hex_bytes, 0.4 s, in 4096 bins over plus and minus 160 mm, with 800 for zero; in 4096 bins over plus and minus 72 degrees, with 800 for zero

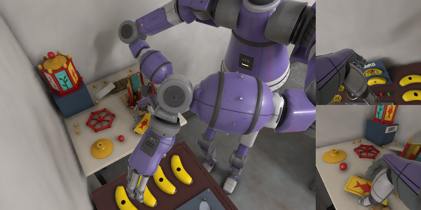R -129 788 612, -22 91 -36, -88 -2 48, 57, tips 15 11 124, 23 82 125, 6 83 125, -10 40 66. L -68 518 244, 0 100 0, 61 0 79, 96, tips 15 12 123, 21 -106 124, 4 -106 125, -13 -107 122. Base. Camera 1632, -6 75 66, 100 8 0

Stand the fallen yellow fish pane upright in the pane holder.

7BA7FF8A180080080068B800800800800800800800800800800800800800800800800800800000800800800800800800800800800800800800800800800
